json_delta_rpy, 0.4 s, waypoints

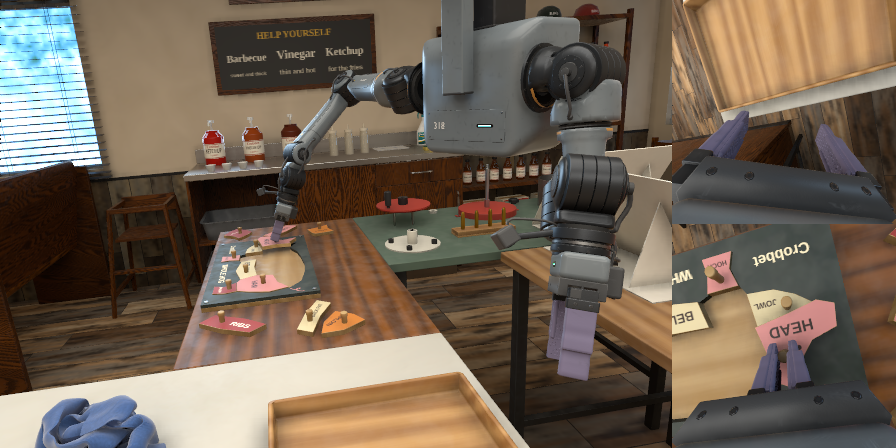R 290 -638 59, 33 -18 -93, -48 -88 0, 14. L 434 468 173, 34 13 -93, -73 -59 -35, 94. Base. Camera 911 740 487, -51 -82 -26, -83 55 -7

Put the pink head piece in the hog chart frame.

{"right": {"position": {"x": -0.1, "y": -0.1, "z": -9.4}, "rotation": {"roll": 0.4, "pitch": -0.2, "yaw": 0.0}, "grip": 0.00}, "left": {"position": {"x": 0.1, "y": -0.1, "z": 0.0}}}
